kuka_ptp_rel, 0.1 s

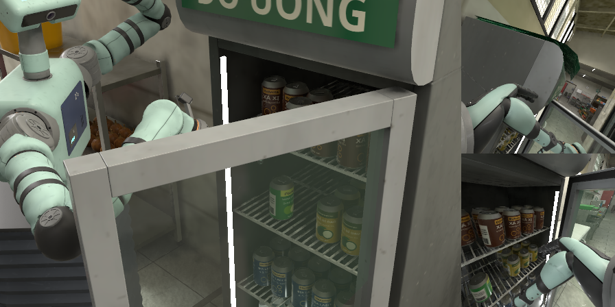R joints 46 71 -24 127 -147 81 -106, 488 -201 1213, 29 60 -74, 92 -39 5, 81, tips 13 -10 104, 17 88 105, 3 88 105. L joints 92 67 -11 137 -128 87 -71, 276 54 1519, 15 -97 -21, -98 -11 -17, 81, tips 13 10 103, 18 -89 104, 3 -89 105. Torso joints 343. Camera 485 -1222 1744, -1 89 -46, 100 0 -3

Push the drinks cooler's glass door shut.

R: PTP_REL {A1 -0.25, A2 3.19, A3 3.12, A4 0.19, A5 3.38, A6 0.36, A7 -0.64}
R: GRIP(80.5)
